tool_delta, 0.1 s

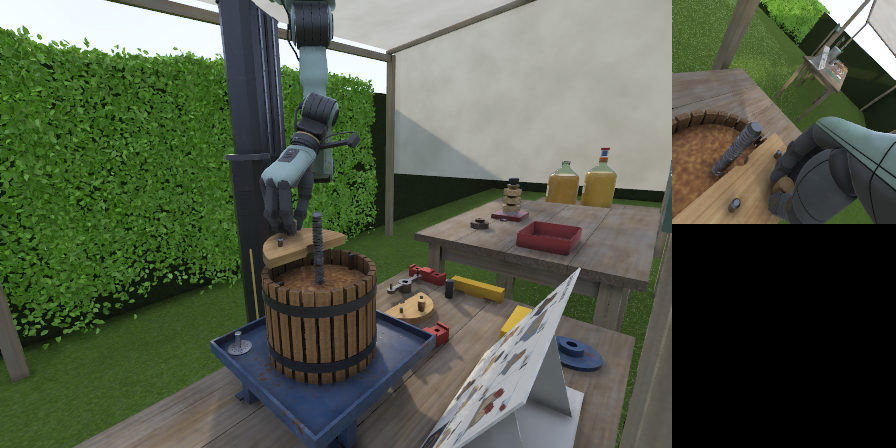R -99 176 658, -6 100 3, -55 0 -83, 10, tips 19 38 148, 31 67 150, 7 69 149, -13 52 67. Base. Camera 519, -1 26 97, 100 3 0

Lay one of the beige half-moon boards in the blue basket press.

R513501502500494496490t503529489i496485493m500484492r500500500 B500500500
